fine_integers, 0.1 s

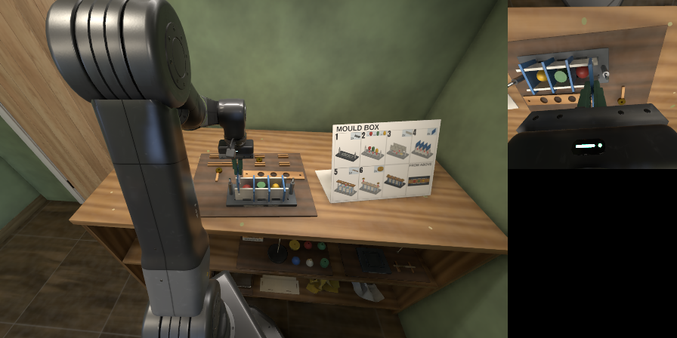R 373 -305 998, 0 -1 -100, 56 83 -1, 5. Base. Head -34 42. Camera -100 -49 1489, 61 -42 -67, -57 -82 0
37342,-30533,99835,9207,30017,-108,477,0,0,0,-6012,7313

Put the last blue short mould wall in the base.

37375,-30584,99768,9215,30060,-84,0,-16,1,0,-6018,7313
